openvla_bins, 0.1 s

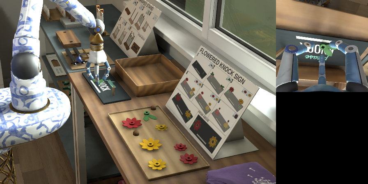R -189 -62 2072, -2 89 45, -2 -45 89, 48, tips 0 -32 147, 28 16 146, -28 16 147. Base. Camera 930, 2 -89 -46

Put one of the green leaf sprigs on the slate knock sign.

128 131 130 128 128 128 87 128 128 128 128 128 128 128 128 128 128 128 128
